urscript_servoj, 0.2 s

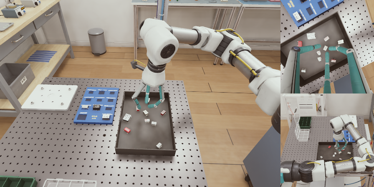R joints 91 83 -67 114 -94 104 -4, 444 -415 961, 12 -12 -98, -84 -54 -4, 26, tips 0 -33 200, 11 6 200, -11 6 200. Torso joints 263. Base. Camera 452 94 1482, 3 -74 -67, -100 -4 1
servoj([1.5952, 1.4476, -1.1660, 1.9815, -1.6336, 1.8216, -0.0632])
rq_move(216)
set_thumb([0.000, -0.033, 0.200])
set_index([0.011, 0.006, 0.200])
set_middle([-0.011, 0.006, 0.200])
set_torso([0.263])
set_base([0.000, 0.000, 0.0000])

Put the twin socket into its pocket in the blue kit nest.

servoj([1.5934, 1.4432, -1.1645, 1.9653, -1.6096, 1.8432, -0.1257])
set_middle([-0.010, 0.006, 0.200])
